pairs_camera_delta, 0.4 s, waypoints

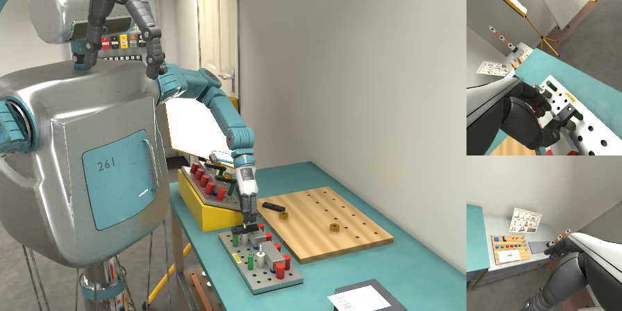R -140 -119 595, 2 93 37, 84 19 -51, 96, tips 15 -12 123, 21 106 124, 4 106 125. L 37 170 1355, 2 93 36, -26 -35 90, 34, tips 14 -22 124, 24 -71 126, 6 -71 125. Base. Camera 767, -2 -93 -37

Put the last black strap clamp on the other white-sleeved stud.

R: position x=+0 y=+0 z=+0 | L: position x=+57 y=-41 z=+118 rotation rx=+0.5 ry=+26.0 rz=+10.4 grip=+1 thumb thumb_x=+0 thumb_y=+0 thumb_z=+0 index index_x=+0 index_y=+0 index_z=+0 middle middle_x=+0 middle_y=+0 middle_z=+0 | base forward=+0 left=+0 turn_left=+0.0
